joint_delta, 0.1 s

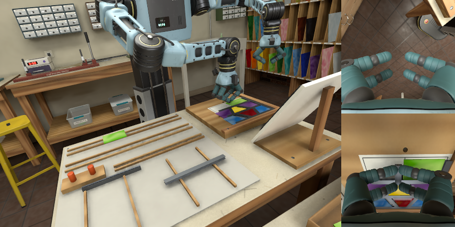R joints 58 8 -88 88 59 -87 6, 378 51 886, 0 -1 -100, 25 97 -1, 0, tips 19 -8 109, 19 8 109, -19 8 109, -19 -8 108. L joints 107 77 -124 118 -95 73 -109, 397 333 979, 0 0 -100, -86 -51 0, 20, tips 19 18 109, 19 -18 109, -19 -18 109, -19 18 109. Torso joints 795. Base. Camera 818 -554 1211, -74 52 -43, 62 77 -13

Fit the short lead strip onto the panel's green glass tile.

R499495498498496503500500t500503498i500496497m500496497r500504498 L500500500500500500500501t500500500i500500500m500500500r500500500 B500500500
